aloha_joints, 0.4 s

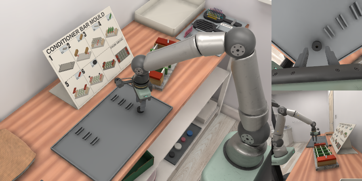R joints 2 17 21 108 -7 56 -33, 484 122 57, 0 0 -100, 82 -57 0, 44. Torso joints 367. Camera -25 836 1062, 41 -55 -72, -80 -60 0
[0.041, 0.297, 0.366, 1.889, -0.128, 0.977, -0.581, 0.40, 0.367]

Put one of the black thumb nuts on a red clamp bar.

[0.040, 0.306, 0.364, 1.895, -0.131, 0.961, -0.578, 0.40, 0.367]
